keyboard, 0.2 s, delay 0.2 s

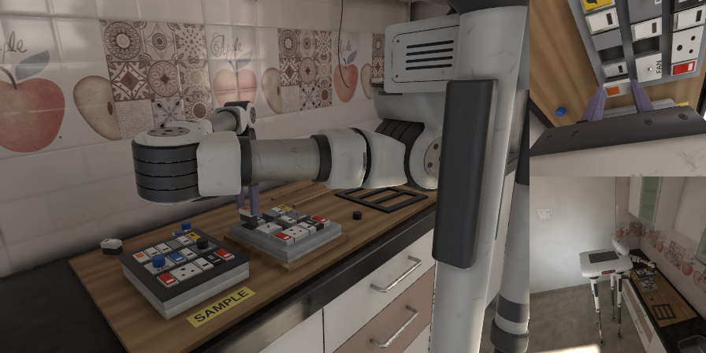R -63 298 792, 1 100 0, 66 -1 -75, 44. Base. Camera 1219, -2 27 96, 100 7 0

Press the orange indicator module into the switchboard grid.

> a1 f12 e1 x14
